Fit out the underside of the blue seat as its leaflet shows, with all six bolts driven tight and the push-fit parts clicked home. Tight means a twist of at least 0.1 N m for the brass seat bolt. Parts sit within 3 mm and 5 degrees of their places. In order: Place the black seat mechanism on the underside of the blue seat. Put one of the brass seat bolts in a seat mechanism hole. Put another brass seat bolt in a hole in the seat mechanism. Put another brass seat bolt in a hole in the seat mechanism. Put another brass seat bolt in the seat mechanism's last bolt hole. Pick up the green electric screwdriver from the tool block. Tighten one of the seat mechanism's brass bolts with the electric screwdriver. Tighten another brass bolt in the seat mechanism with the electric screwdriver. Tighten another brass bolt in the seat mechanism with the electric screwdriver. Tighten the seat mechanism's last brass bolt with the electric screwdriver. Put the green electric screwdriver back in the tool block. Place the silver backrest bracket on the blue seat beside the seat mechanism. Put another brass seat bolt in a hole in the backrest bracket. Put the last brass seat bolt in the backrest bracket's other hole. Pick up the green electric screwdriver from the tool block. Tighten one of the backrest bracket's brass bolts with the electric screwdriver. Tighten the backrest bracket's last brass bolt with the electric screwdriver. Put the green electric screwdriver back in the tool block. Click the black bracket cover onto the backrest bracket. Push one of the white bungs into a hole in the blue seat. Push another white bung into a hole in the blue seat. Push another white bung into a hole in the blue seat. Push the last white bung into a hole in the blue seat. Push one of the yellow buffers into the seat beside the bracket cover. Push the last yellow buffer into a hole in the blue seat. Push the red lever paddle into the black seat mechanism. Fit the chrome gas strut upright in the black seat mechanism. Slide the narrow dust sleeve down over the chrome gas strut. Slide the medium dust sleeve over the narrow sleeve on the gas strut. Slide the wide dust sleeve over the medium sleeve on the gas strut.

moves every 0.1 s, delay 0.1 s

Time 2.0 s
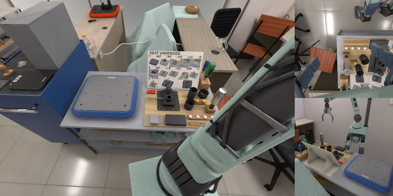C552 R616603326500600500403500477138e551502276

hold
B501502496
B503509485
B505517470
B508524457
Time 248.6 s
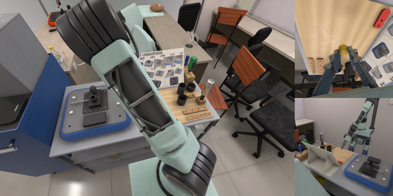C552 R508659369532590529434499575025e476524299

R450502480499492500500
R451502481500492500500
R451502480500492501500
R451502479499492501500
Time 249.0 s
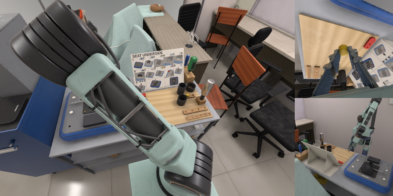C552 R487659360529590532426500567025e468525287

R450503480499491500500
R450504481500491500500
R453504481500492500500
R459504483500494501500
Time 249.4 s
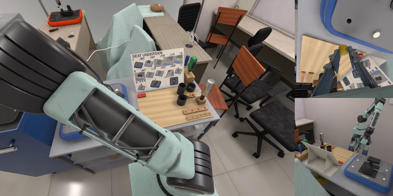C552 R466661352525590535418500557025e462527276

R467506486499495501500
R477506491499496500500
R488504496
R497501499500499501500
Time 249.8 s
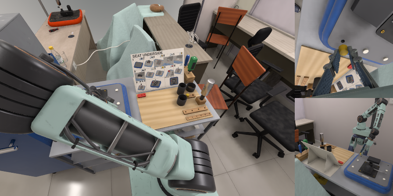C552 R455663347523590536415501552025e459530273

R500500500
hold
R500501500
R500507500
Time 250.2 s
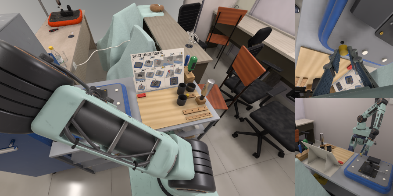C552 R455663347522591536415500552025e459529273

R500514500500500501500
R500515501
R501512501
R500510500
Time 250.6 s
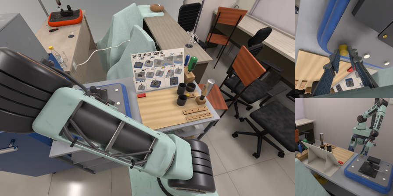C552 R455669347521591536414500552025e457533275

R500510501
R500509500
hold
hold
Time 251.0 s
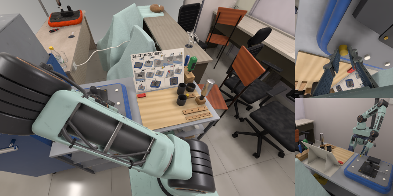C552 R455669348521591537415499552025e456534275

R501503501
R501499501
R501497501
hold
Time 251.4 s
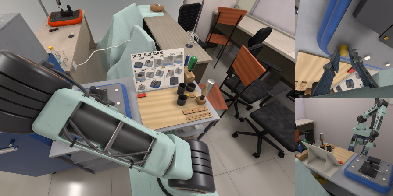C552 R455669347521591536415499552025e457533274

hold
R500500500
hold
hold
hold
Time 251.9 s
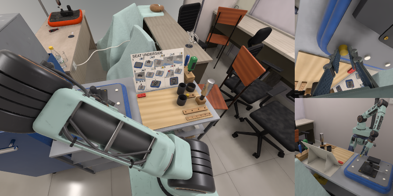C552 R455669347521591536415499552025e457533275

R500500500500500500514
hold
hold
hold
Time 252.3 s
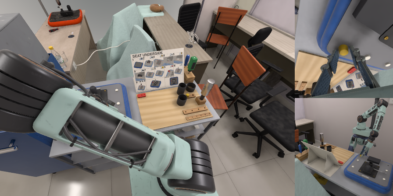C552 R455669347521591536415500552039e457533275

R500494500
R501479501
R506468506
R520470518
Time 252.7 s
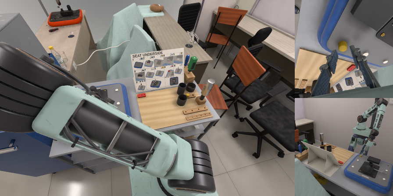C552 R456661348521591536414499552039e461528274

R533479529
R540488535500500500500
R542494537500498500500
R542498537498495501500
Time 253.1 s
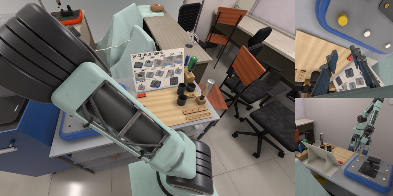C552 R472655362520591536414499551039e470522284

R541501536496492502500
R542501536495490503500
R543501534495490502500
R545501532495490502500
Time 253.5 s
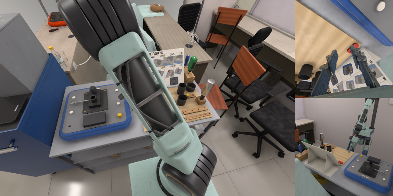C552 R490656377513594532408500539039e488519304

R547502529495490502500
R550501527495490502500
R550501523495490502500
R552502520495490502500
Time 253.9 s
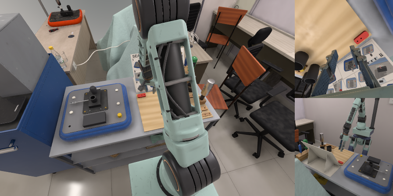C552 R510656389506597525403500524039e512519317

R554502518495490501500
R554502515495491501500
R554502511495491501500
R556503508494490501500
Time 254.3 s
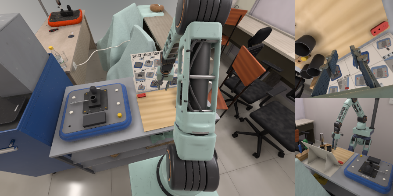C552 R533657396501598518401500510039e534523323

R556503506494490500500
R555504505495490500500
R555506504495490500500
R555511503495490499500
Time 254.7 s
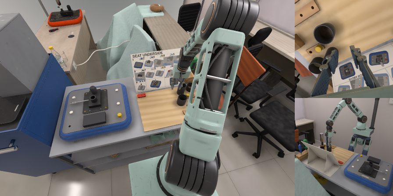C552 R557659398499600509400499495039e551531326

R551517503495490499500e532527508
R544524503495491499500e528531511
R533527503496492499500e520531512
R518526502497494498500
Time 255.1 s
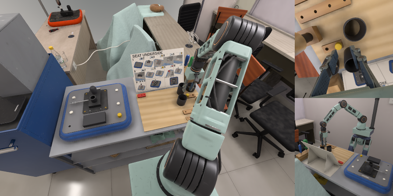C552 R576668399498600502402499481039e563544331

R508520500498496498500
R502510500500498499500
hold
R500500500
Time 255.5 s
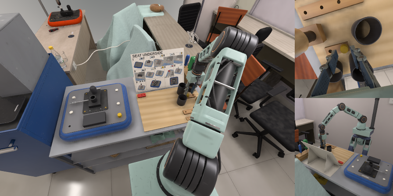C552 R578674399500600500403500477039e564548333

hold
R499504500
R499511500
R499517501
